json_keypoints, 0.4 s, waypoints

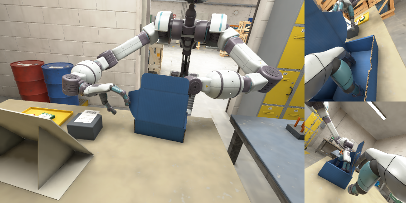R 767 -224 125, -3 68 -73, -4 73 68, 75, tips 21 10 153, 29 106 155, 6 106 155. L 700 -15 22, 1 -1 -100, -63 78 -1, 93, tips 21 0 153, 30 -113 155, 6 -113 154. Base. Camera 1394 99 498, -87 -23 -44, -28 96 6
{"right": {"points": [770.4, -305.7, 212.8, 769.0, -259.2, 92.4, 765.2, -189.3, 157.2], "thumb": [21.1, 10.0, 153.1], "index": [28.9, 105.5, 154.6], "middle": [5.9, 106.0, 154.5]}, "left": {"points": [698.8, -14.2, 141.8, 664.4, 29.1, 21.3, 735.0, -58.9, 22.4], "thumb": [21.1, 0.2, 153.0], "index": [30.1, -113.2, 154.8], "middle": [5.9, -112.8, 153.7]}, "base": [0.0, 0.0, 0.000]}

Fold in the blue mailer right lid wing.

{"right": {"points": [743.3, -266.4, 195.3, 741.6, -217.7, 73.7, 737.3, -144.2, 148.5], "thumb": [21.0, 7.0, 153.1], "index": [30.8, 112.3, 154.6], "middle": [5.9, 109.1, 154.5]}, "left": {"points": [697.4, -11.3, 129.9, 668.3, 25.2, 9.4, 728.2, -49.4, 10.3], "thumb": [22.0, -11.6, 154.2], "index": [30.1, -108.1, 154.9], "middle": [5.8, -110.7, 154.4]}, "base": [0.0, 0.1, 0.000]}
